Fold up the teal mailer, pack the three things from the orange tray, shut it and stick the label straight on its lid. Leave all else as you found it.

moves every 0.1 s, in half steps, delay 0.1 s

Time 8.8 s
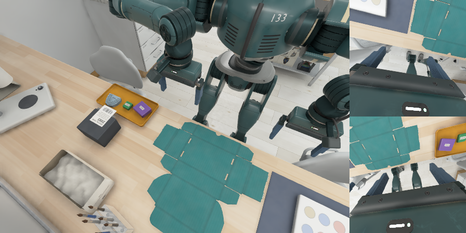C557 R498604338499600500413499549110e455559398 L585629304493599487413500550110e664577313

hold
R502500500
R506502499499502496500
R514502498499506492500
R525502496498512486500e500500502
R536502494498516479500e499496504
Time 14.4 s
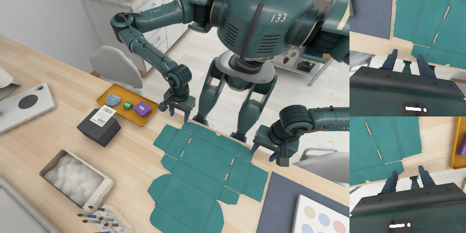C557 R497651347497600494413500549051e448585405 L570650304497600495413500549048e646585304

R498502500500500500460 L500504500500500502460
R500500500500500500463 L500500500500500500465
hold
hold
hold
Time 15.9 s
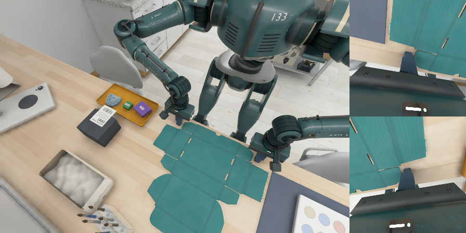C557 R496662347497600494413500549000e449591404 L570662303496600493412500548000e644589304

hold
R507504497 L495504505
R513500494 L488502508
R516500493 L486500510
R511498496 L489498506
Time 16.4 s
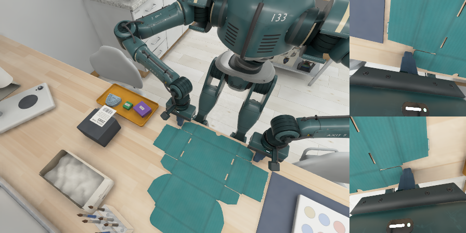C557 R498662346496600494413500548000e450591403 L569662304497600493412500548000e644590304

R507486497 L493488505
R507474495 L491476505
R511466494 L489466506
R513470494 L489468506
R502494498 L498494502
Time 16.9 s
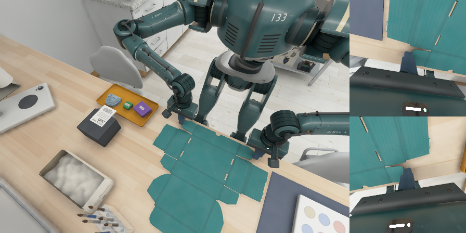C557 R499658345496600495413499549000e450589401 L567658305497600493412500548000e642588303

R491522505 L509522495
R488532508 L511532494
R491526507 L509526495
R498514500 L502514498
R507502495e504496490 L493502503
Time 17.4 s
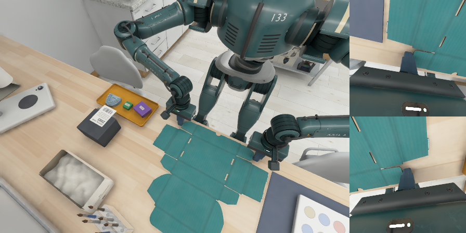C557 R498662346497600494413500549000e450591403 L569662304496600494412500548000e644590304

R511484494e504486489 L489484506e489488494
R511470494 L489470506
R518464491 L484464509
R522464490 L480464511
R527468486 L473468514
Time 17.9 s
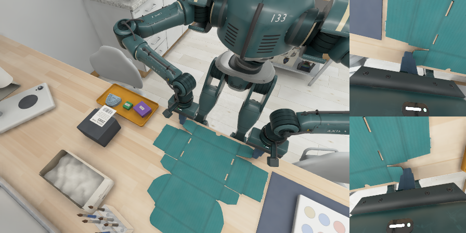C557 R501656344496600494413499549000e450588400 L566656306497600494412500548000e642588303

R529474485 L471474515
R531480483 L469480517
R533486483 L467486517
R534500481 L465500516
R534514481 L464514518
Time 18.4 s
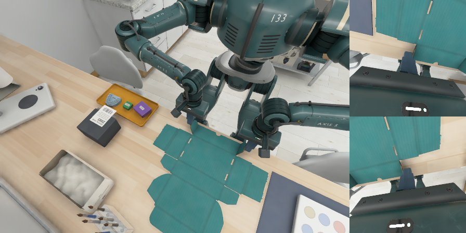C557 R509650340496600494413500549000e454586393 L558650310496600494412500548000e634586301

R536528480 L464528520
R534536481 L466536519
R522542488e515518482 L478542512
R509542495e510518492 L491542505
R502528498e505512497 L498526502
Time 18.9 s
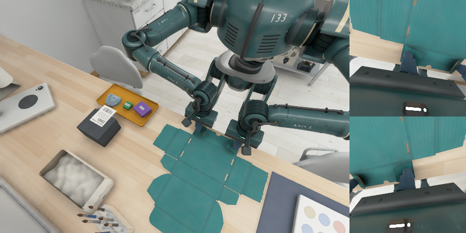C557 R516659336497600494413500549000e460590385 L550659314496600494412500548000e624590300

R498510502 L498510502
R484502507 L486502508
R471502513 L473502514
R466502519500502500500 L467502517e462498499
R469502517 L469502515
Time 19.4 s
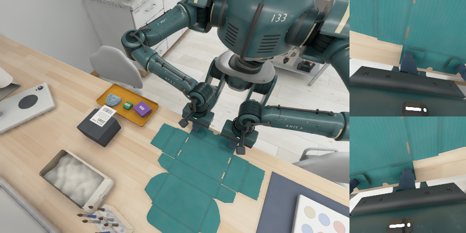C557 R514661337497600494413500549000e459592387 L547661316496600494412500548000e620592300

R480502511 L480502509
R491494505 L495494503
R493458503 L504458499
R489418502 L510420492
R481408495498498502500e488446512 L508408479498500502500
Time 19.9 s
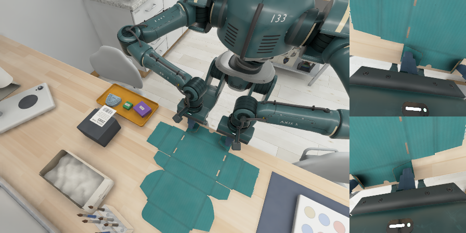C557 R509657340497600494413500549000e455590392 L543657318496600494412500548000e616590300

R469422482496500501500 L503422462496500501500
R447456466495500503500 L501458437496500501500e516472501
R429488455495500503500 L500490417496500501500
R423508450 L502510409496500501500
R421516450495500503500 L502516409495500503500
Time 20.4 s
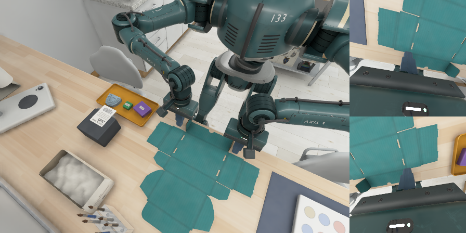C557 R497641334495599490413500549000e452581396 L544641305495599491412500548000e621582299

R421516452493500503500 L502516409493500503500
R423518454495500503500 L500516409493500503500
R427526453495500503500 L499524413495500503500
R435538456493500503500e506516489 L499538423495500503500e490514500
R453560465493500503500e508522491 L495560444493500503500e486518500
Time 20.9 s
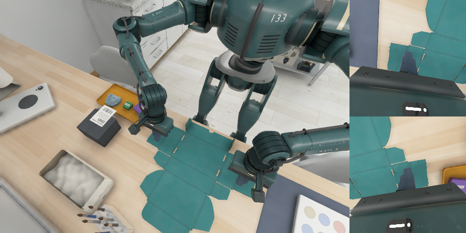C557 R474648319493599486413500549000e452584397 L544647277492599486412499548000e622585299

R475576477495500503500 L493576468
R492564488497500504500 L494566487498500502500
R499540496 L496540497498500502500
R502518500 L500518502
hold
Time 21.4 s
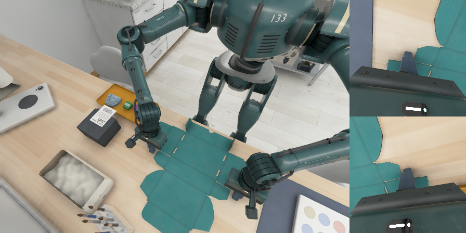C557 R469662315490598484413500549000e454591394 L543661271490598483412500548000e619592300

hold
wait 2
R507502495 L491502505
R514500492 L484500507
R514500490 L482498509500502500500
R509498493 L489496506
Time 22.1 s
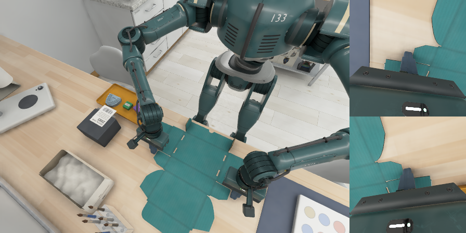C557 R471662314490598484413500549000e455591393 L541661272491598483412500548000e618592300

R507488497 L493488503
R507476495 L491476503
R511466494 L489466506
R513468494 L488470508
R504494499 L497494504
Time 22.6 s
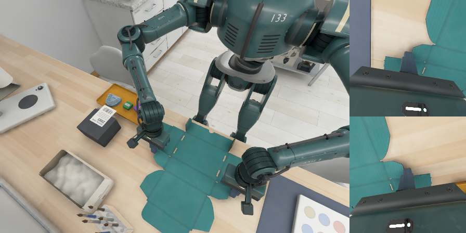C557 R472657313490598484413499549000e455590392 L540656272491598482412501548000e617590300

R493522505 L507520497
R489532506 L511532494
R491526505 L509528493
R498514502e500500500 L502514498
R505502497 L493500505
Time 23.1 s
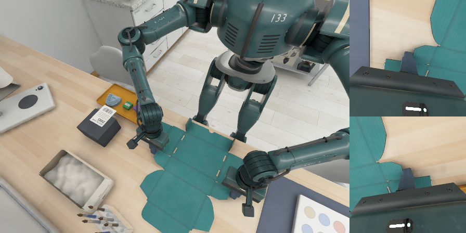C557 R471662314491598484413500549000e455592393 L541661272491598483413500549000e618592300

R509484493 L489484506
R511470494 L489470506e492482499
R518464491 L484464509e490480498
R524464490 L480466513e486480498
R529470487 L475470514
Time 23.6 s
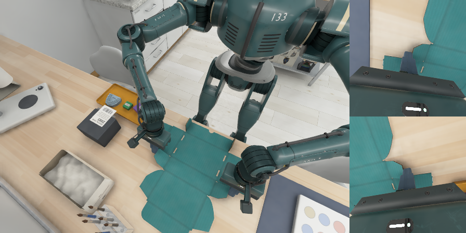C557 R472657312490598483413499549000e456588392 L539656273491598483412500548000e616589300

R531472485 L471472517
R533480483 L466478519
R534488481e516488480 L466488519
R534500481 L466502519
R536514480 L466514519
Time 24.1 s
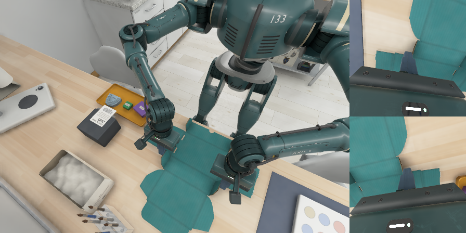C557 R481650308490598483413500549000e459586387 L531649278490598483413500549000e610586300

R536528480 L464528518
R534536481 L466536519
R520544487 L478542512
R509542495 L489542504
R502528498 L498528502
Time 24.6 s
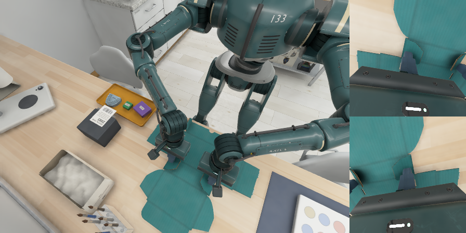C557 R489659303490598483413500549000e465590380 L523658282490598483413500548000e602590302

R498504500 L500504498
R493460503 L507458495
R488418508e484454511 L513418494
R488406520500500498500e476446520 L524408500
R483422538 L541424507502500498500
